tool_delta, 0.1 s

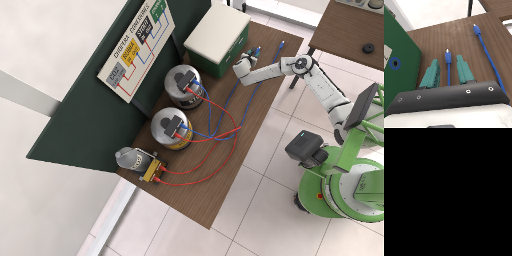R 168 1359 836, 43 53 73, 86 0 -50, 38. Base. Camera 1436, -16 95 26, 99 16 0

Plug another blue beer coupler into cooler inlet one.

R499500509498500501500
